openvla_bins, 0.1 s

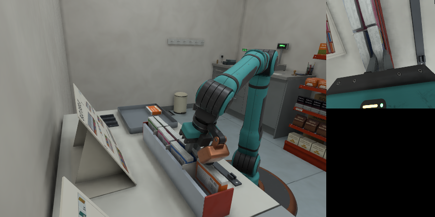R 91 150 664, -22 81 55, 92 -2 39, 15. Base. Camera 455, 3 -94 -33

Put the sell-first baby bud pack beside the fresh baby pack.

128 128 128 129 128 128 57 128 128 128
